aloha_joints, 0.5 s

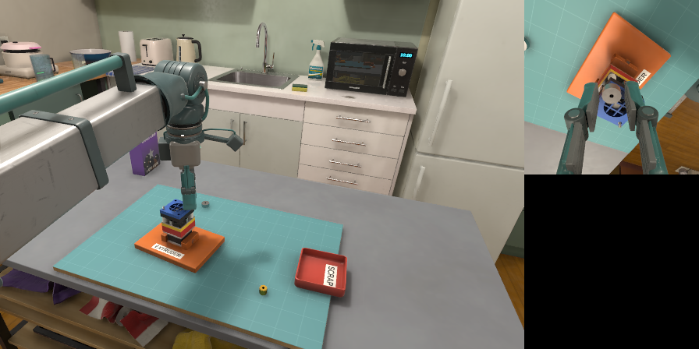R joints 0 96 116 116 0 -96 -118, 739 6 922, 0 0 -100, -88 -48 0, 27. Torso joints 585. Camera 258 -292 1271, 85 26 -47, 31 -95 4
[-0.007, 1.678, 0.116, 0.116, 0.003, -1.675, -2.063, 0.28, 0.585]

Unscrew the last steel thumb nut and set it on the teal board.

[-0.007, 1.678, 0.117, 0.116, 0.004, -1.680, -0.799, 0.28, 0.585]
